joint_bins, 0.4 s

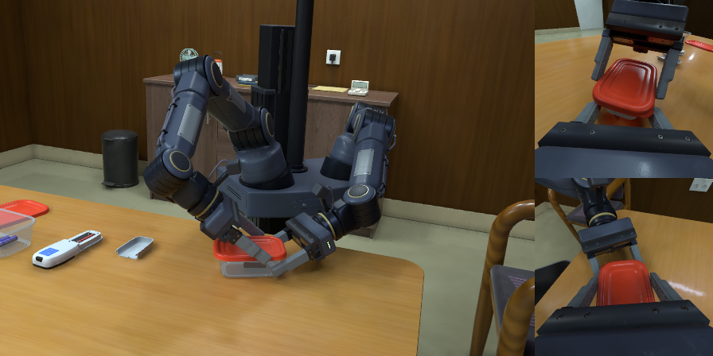R joints 38 47 3 57 29 82 64, 560 -397 55, 24 73 -64, 95 -31 0, 93. L joints -34 94 -4 26 61 49 86, 563 -378 21, -3 -91 -41, -100 3 0, 76. Torso joints 337. Camera 1350 -780 468, -85 42 -30, 43 90 5

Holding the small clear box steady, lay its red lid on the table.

128 127 128 127 128 130 130 200 128 128 128 128 128 128 128 162 128
